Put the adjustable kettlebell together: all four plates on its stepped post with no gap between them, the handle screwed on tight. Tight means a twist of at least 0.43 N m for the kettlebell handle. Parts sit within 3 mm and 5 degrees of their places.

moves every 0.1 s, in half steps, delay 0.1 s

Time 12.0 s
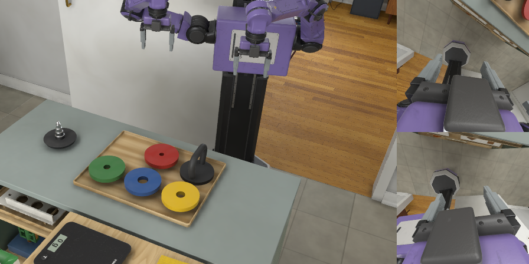C537 R477692636500600500400500507094e448679702 L561691592500600500400500508094e619649651

hold
B500500496
B500500487
B500500474
R497500503 B500500461
L495500503 B500500449
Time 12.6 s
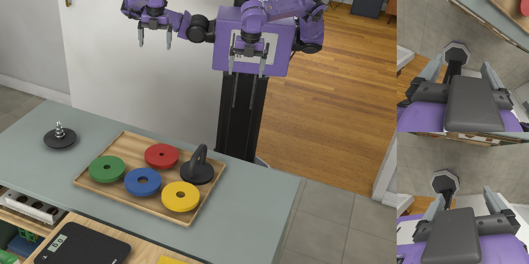C537 R474692640500600500401500512094e447679706 L555691593500600500401500513094e617649649

B500500439
B500500431
R499500502 B500500426
L499498502 B500500422
B500500421
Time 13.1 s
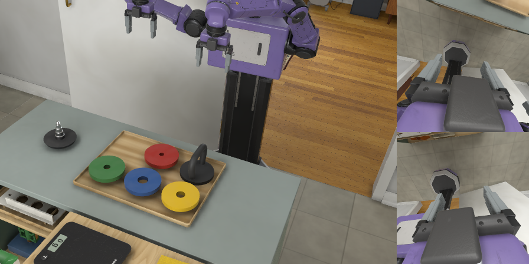C537 R458692668500600500407500535094e448679736 L525691602500600500407500536094e600649643

B500500421
L500500500 B500500425
B500500431
B500500439
R502498499 B500500449
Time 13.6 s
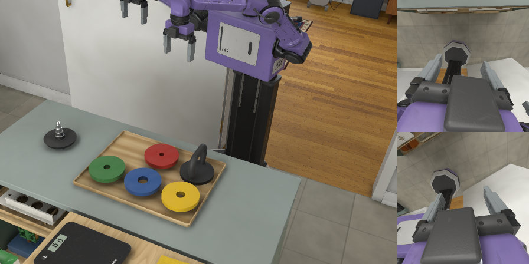C537 R449692703500600500419501559094e458679772 L496691621500600500420500559094e578649640

L503500497 B500500460
B500500472
R501500496 B500500485
R502500494 L503498497 B503500496
B511500501
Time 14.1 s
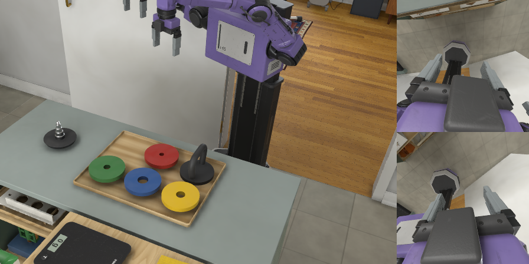C537 R448692718500600500427500568094e466679788 L486691631500600500427500568094e568649641

L501500496 B522500501
B533500500
B543500500
L495504495 B551500500
B558500500
